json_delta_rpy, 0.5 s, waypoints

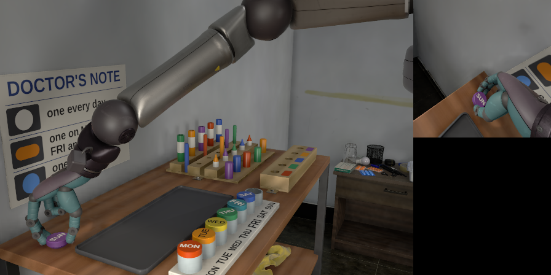R 739 185 19, 0 0 -100, 99 16 0, 31, tips 15 23 124, 24 68 125, 6 69 125, -10 40 64, -21 39 58. Base. Camera 320 747 362, 24 -94 -24, -97 -25 0

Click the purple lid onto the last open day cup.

{"arm": {"position": {"x": -18.9, "y": -14.1, "z": 20.3}, "rotation": {"roll": -0.1, "pitch": 0.1, "yaw": -0.9}, "grip": 0.17, "thumb": {"thumb_x": 3.0, "thumb_y": 31.0, "thumb_z": -10.0}, "index": {"index_x": -2.0, "index_y": -16.0, "index_z": -5.0}, "middle": {"middle_x": -1.0, "middle_y": -16.0, "middle_z": -6.0}, "ring": {"ring_x": 0.0, "ring_y": 0.0, "ring_z": -3.9}, "little": {"little_x": 0.6, "little_y": 0.0, "little_z": -3.5}}, "base": {"forward": 0.1, "left": 0.1, "turn_left": 0.0}}
